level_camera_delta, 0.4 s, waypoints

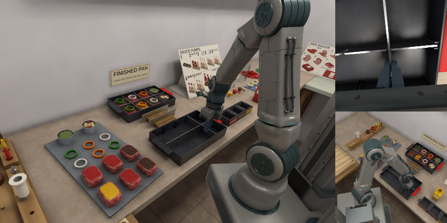R 246 536 744, 0 100 0, 72 0 69, 2. Base. Camera 578, 6 53 85, 99 -12 0

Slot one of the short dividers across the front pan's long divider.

R500500500500499500514 B500500500
